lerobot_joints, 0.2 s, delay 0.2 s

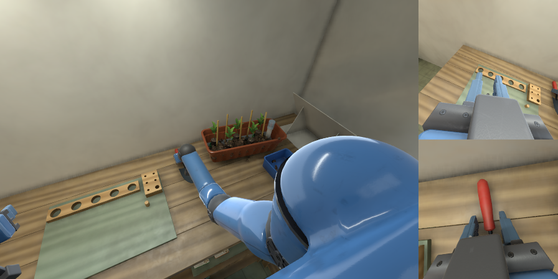R joints 12 29 63 0 -56 1, 718 -348 22, 56 -12 -82, -21 -98 0, 45. L joints 1 18 143 1 -103 -1, 554 220 375, 85 0 -53, 0 -100 0, 26. Torso joints 673. Base. Camera 95 -52 804, 57 -46 -68, -62 -78 0
{"right_j1.pos": 11.7, "right_j2.pos": 28.6, "right_j3.pos": 62.6, "right_j4.pos": -0.2, "right_j5.pos": -56.3, "right_j6.pos": 0.5, "right_grip.pos": 48, "left_j1.pos": 0.9, "left_j2.pos": 18.1, "left_j3.pos": 143.3, "left_j4.pos": 0.8, "left_j5.pos": -103.0, "left_j6.pos": -0.6, "left_grip.pos": 28, "t1.pos": 672.9, "forward.pos": 0.0, "left.pos": 0.0, "turn_left.pos": 0.0}

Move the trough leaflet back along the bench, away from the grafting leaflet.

{"right_j1.pos": 11.6, "right_j2.pos": 25.9, "right_j3.pos": 69.9, "right_j4.pos": -0.2, "right_j5.pos": -61.0, "right_j6.pos": 0.6, "right_grip.pos": 49, "left_j1.pos": 0.9, "left_j2.pos": 18.1, "left_j3.pos": 143.4, "left_j4.pos": 0.8, "left_j5.pos": -103.1, "left_j6.pos": -0.6, "left_grip.pos": 28, "t1.pos": 672.8, "forward.pos": 0.0, "left.pos": 0.1, "turn_left.pos": 0.0}
